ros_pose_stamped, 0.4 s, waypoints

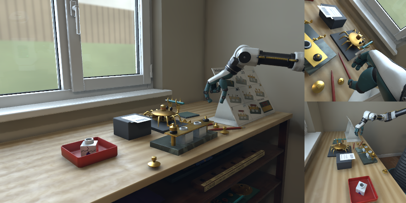R 483 -553 132, 1 0 -100, 99 -14 1, 34, tips 15 22 124, 24 71 125, 6 71 125, -10 40 66, -22 39 60. Base. Camera 383 517 317, 34 -92 -18, -94 -34 -2
pose: {position: {x: 0.4828, y: -0.5532, z: 0.1323}, orientation: {x: 0.754, y: 0.657, z: 0.002, w: 0.003}}
gripper: {position: 0.0337}
thumb: {thumb_x: 0.0146, thumb_y: 0.0224, thumb_z: 0.1241}
index: {index_x: 0.0235, index_y: 0.0710, index_z: 0.1248}
middle: {middle_x: 0.0061, middle_y: 0.0713, middle_z: 0.1252}
ring: {ring_x: -0.0098, ring_y: 0.0400, ring_z: 0.0661}
little: {little_x: -0.0216, little_y: 0.0387, little_z: 0.0598}
base: {forward: 0.0000, left: 0.0000, turn_left: 0.000}

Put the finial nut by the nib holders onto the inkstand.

pose: {position: {x: 0.4768, y: -0.5680, z: 0.0485}, orientation: {x: 0.629, y: 0.778, z: 0.002, w: -0.001}}
gripper: {position: 0.0336}
thumb: {thumb_x: 0.0147, thumb_y: 0.0225, thumb_z: 0.1241}
index: {index_x: 0.0236, index_y: 0.0709, index_z: 0.1247}
middle: {middle_x: 0.0061, middle_y: 0.0710, middle_z: 0.1252}
ring: {ring_x: -0.0098, ring_y: 0.0399, ring_z: 0.0661}
little: {little_x: -0.0215, little_y: 0.0387, little_z: 0.0598}
